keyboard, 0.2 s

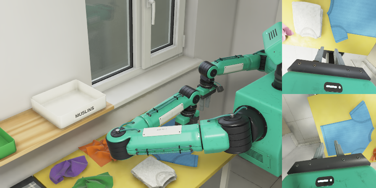R 321 934 1523, 0 100 0, -71 0 -70, 36. L 198 930 1264, 0 100 0, 72 1 70, 35. Base. Camera 1907, 0 49 87, 100 0 0

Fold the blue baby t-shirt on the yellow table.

R> d13 f24 s5 L> d18 f24 w15
